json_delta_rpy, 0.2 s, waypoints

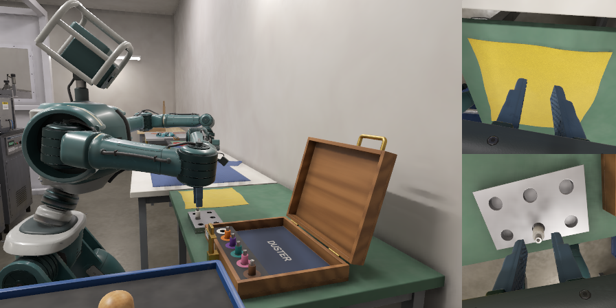R 366 -14 80, 0 0 -100, 12 -99 0, 30. L 435 398 113, -2 -25 -97, 100 -6 -1, 30. Base. Camera 307 -991 387, 17 97 -15, 99 -17 1

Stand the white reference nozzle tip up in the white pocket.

{"right": {"position": {"x": 0.0, "y": 0.0, "z": -10.0}, "rotation": {"roll": 0.1, "pitch": 0.0, "yaw": 0.1}}, "left": {"position": {"x": -0.1, "y": 0.0, "z": 0.0}, "rotation": {"roll": 0.0, "pitch": -0.1, "yaw": -0.1}}}
